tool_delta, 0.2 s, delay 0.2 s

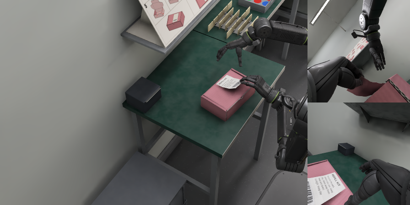R 234 1305 1330, -23 90 -37, -94 -10 33, 81, tips 12 -11 103, 18 89 104, 3 90 105, -11 90 102, -23 87 86. L 288 1323 1228, -82 29 49, 23 96 -18, 0, tips 8 -35 104, 18 -41 104, 5 -46 110, -10 -58 102, -23 -59 92. Base. Camera 2234, -6 76 65, 100 8 0

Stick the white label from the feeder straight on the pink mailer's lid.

R500500500500500500500t501499500i500500500m500499500r500500500l500501499 L499503500500500500500t502497499i499503499m500503499r500500500l500500500
